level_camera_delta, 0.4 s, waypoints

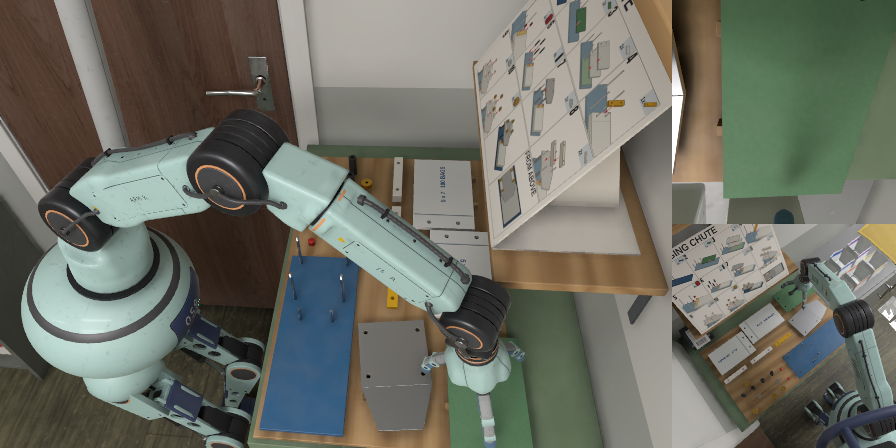R 176 868 383, 16 99 5, 88 -12 -47, 142, tips 0 -88 143, 75 43 144, -75 43 144. Base. Camera 932, -5 76 65, 100 6 0

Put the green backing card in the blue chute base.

R517516482496515507500t500502502i499499500m500499501 B500500500
